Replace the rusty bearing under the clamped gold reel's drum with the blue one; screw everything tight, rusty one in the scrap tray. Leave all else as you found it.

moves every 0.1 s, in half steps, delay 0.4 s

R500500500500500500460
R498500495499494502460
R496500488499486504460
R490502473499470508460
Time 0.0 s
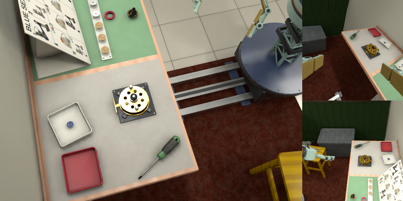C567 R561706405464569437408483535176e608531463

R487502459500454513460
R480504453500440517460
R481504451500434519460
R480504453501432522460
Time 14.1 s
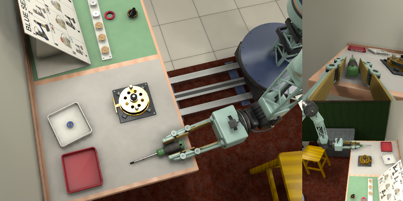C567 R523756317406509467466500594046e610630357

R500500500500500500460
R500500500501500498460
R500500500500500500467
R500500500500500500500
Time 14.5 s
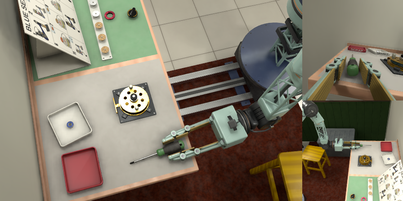C567 R523756317406509466466500594046e610631357

hold
hold
R500490500
R500478500498500499500
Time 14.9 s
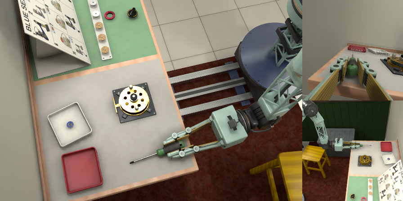C567 R523756317406509467466500594029e610631357

R503462497489506496500
R505454493477514494500
R506454487456524491500
R508458482440534490500
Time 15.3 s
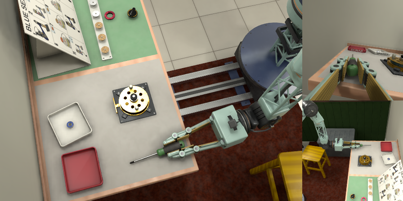C567 R523755317406509466466500594029e610630357

R512466479430540488500
R509468480425542489500
R507470481420540492500
R504470482420538493500
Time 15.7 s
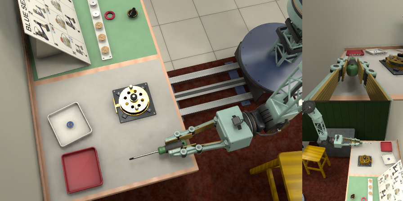C567 R524746315404508475477524594029e615623356

R501468484421538496500
R497466484423538497500
R494464487422538499500
R493462491422538500500
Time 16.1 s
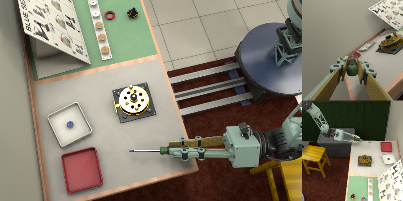C567 R526739311400508499505571570029e627622350

R490460492423538501500
R487462495425538502500
R483460500425540502500
R481458506425542502500
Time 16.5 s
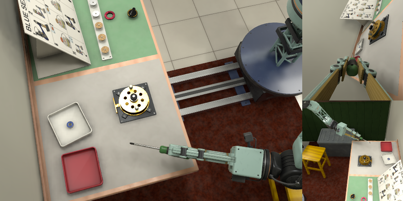C567 R525732308404515521519597516029e632620348

R480456510427544502500
R476458513427546502500
R475458517429550503500
R473458522431552504500
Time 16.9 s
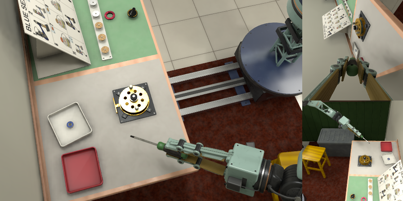C567 R522724308412530536513590458029e631614350

R471460528434554502500
R469462534435554503500
R468464538438558502500
R467466541439560500500
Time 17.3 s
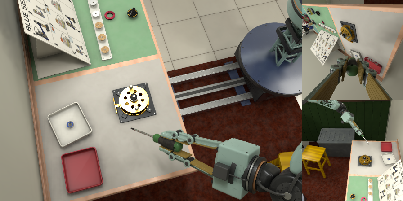C567 R517715311425550545488555418029e626605356

R465468545441562501500
R466472550443566499500
R467478554446568498500
R465482558448570497500
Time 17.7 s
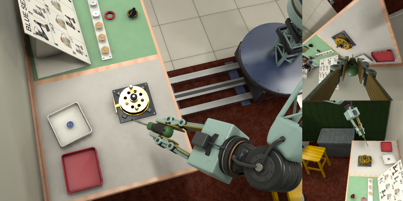C567 R511707318443569544450514414029e618595366

R466484562453570496500
R466488567456572493500
R468494569458574492500
R469500572459576490500
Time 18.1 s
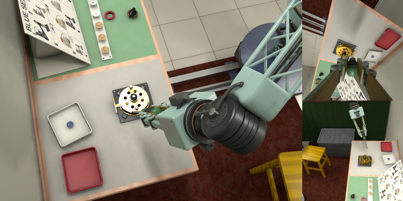C567 R504702328462585536416484449029e607586380

R470502574462578487500
R470504574465576486500
R475514567471568486500
R482518559477558488500
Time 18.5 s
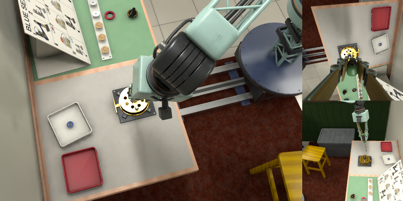C567 R497700341481596522402479506029e596579395

R489520538486538493500
R495520521495518496500
R498518506501506498500
R500512500
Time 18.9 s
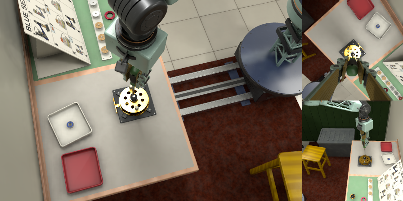C567 R491701356497600505419495558029e586575412

R500504500
hold
hold
R500506500499500502500
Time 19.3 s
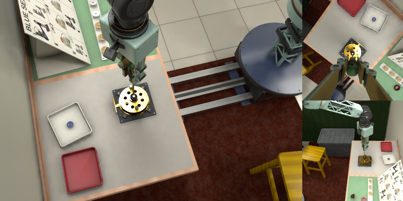C567 R490705360501600500427500569029e582575418

R503512499
R503514499
R502512501
R500514500
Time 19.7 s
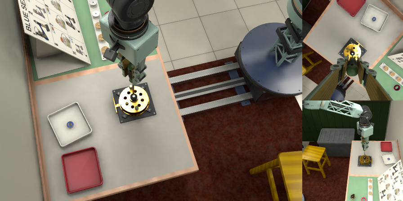C567 R490706360500600500427500569029e582575418

R500514500500494500500
R500510500500466500500
R499508502499436502500
R499508502499420502500
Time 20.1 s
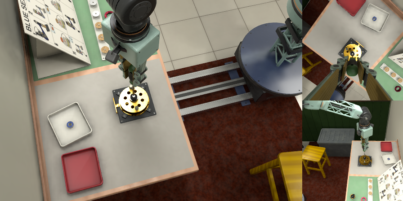C567 R491708360500600500427500569029e582575418

R499508502500416500500
R498508499502414501500
R500508500502416501500
R500506500501416503500
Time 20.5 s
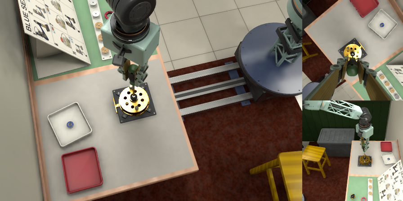C567 R491709360500600499410500543029e582576418

R499506502499416502500
R497506501500416500500
R497506501502416501500
R498506499501416503500
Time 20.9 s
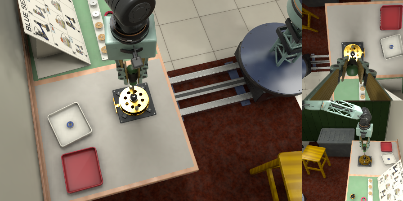C567 R491709360500600500401500483029e581576418

R500504500501416503500
R497504501501416503500
R497504501500416500500
R497506501499416502500
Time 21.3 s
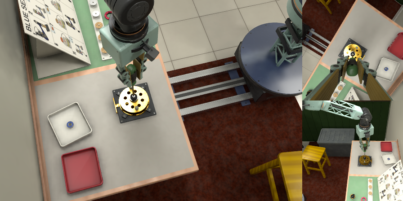C567 R490709360500600499429500430029e581576418

R498506499501416503500
R500506500501416503500
R498504499501416503500
R500504500499418502500
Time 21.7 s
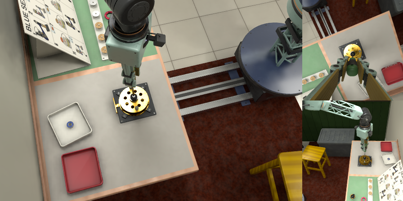C567 R490709360501600499482499402029e581576418

R498506499499416502500
R498506499501416503500
R498506499501416503500
R500506500501418503500
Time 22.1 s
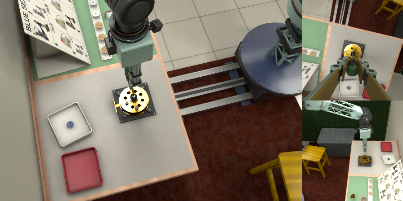C567 R490709360500600499542499409029e581576418

R500504500499418502500
R498506499499432502500
R498506499502454501500
R498506499501468503500
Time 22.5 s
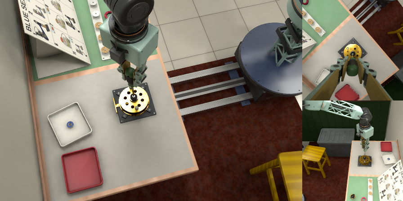C567 R490709359500600500586500449029e581577418

R500506500499470502500
R499506502499472502500
R500506500499472502500
R500506500501472503500
